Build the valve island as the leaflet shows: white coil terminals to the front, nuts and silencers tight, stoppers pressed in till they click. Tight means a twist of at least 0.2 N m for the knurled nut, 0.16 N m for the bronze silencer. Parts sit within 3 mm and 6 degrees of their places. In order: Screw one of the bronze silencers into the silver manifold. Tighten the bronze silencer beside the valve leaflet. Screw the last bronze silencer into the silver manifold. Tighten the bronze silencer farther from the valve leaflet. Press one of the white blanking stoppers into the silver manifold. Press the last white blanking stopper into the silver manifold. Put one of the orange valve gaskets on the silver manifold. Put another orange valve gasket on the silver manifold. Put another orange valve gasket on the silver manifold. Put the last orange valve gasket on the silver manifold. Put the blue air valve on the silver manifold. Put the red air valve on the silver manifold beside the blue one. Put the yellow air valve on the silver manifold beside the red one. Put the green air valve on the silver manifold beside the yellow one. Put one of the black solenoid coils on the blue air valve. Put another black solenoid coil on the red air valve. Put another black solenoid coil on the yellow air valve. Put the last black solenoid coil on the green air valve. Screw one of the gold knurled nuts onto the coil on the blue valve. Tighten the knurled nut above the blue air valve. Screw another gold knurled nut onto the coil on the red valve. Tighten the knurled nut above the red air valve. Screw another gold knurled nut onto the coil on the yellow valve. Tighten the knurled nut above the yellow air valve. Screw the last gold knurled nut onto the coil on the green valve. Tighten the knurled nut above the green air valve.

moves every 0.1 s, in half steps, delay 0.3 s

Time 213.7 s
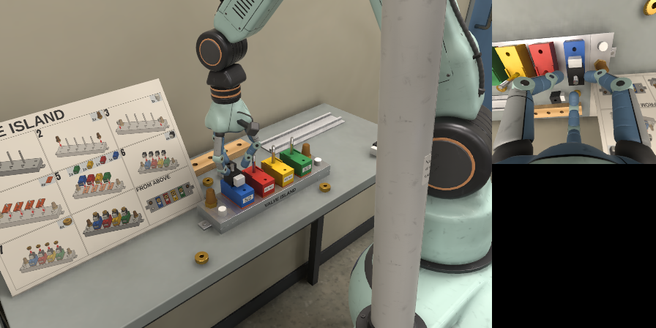C533 R487615439503600498400503501039t500472646i523514647m476513647e539493407

R489530589504596502500
R489536585504596502500
R490540577504592502500
R494544554504576502500
R495542531504554502500
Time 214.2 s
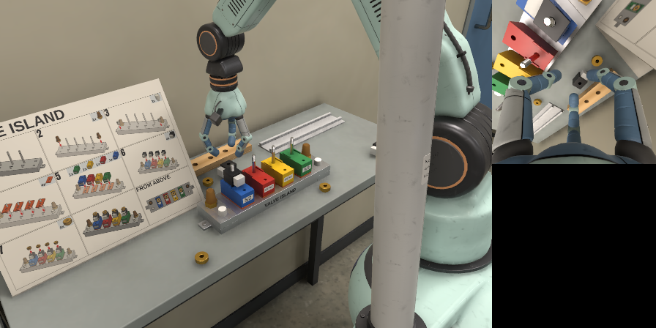C533 R484621461501600498436502577045t500469646i527516647m474515647e532501419

R498534514502530501500
R500520504
R500510500
hold
hold
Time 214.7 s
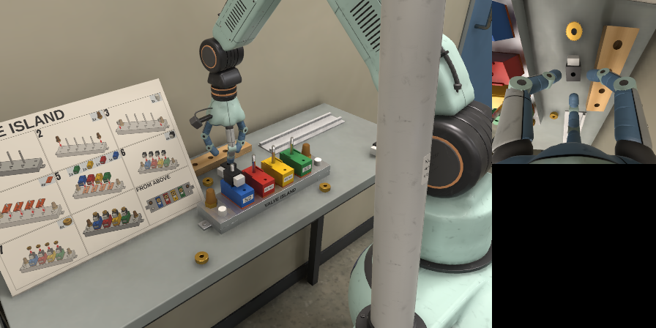C533 R483631470500600499475501597045t500469646i527516647m473515647e528508426

hold
hold
R501512498
R503524497500502500500
R503532497
R501534498
